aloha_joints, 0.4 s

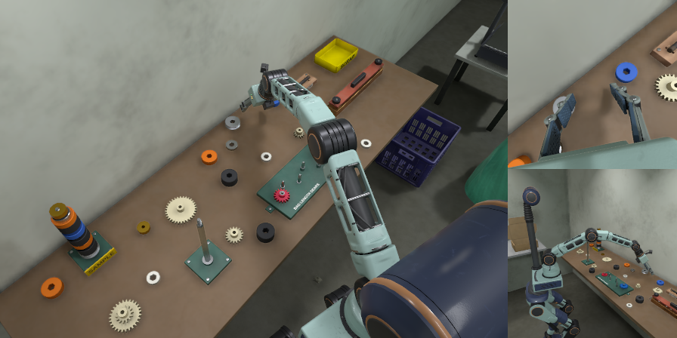R joints 13 57 -2 54 4 35 -5, 823 -180 74, 54 -10 -84, -18 -98 0, 80. Torso joints 262. Base. Camera -35 397 1071, 49 -33 -80, -55 -84 1
[0.218, 0.997, -0.028, 0.949, 0.074, 0.617, -0.090, 0.58, 0.262, 0.000, 0.000, 0.000]

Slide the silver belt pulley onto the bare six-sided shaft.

[0.176, 0.975, -0.046, 0.981, 0.067, 0.606, -0.050, 0.58, 0.262, 0.000, 0.000, 0.000]
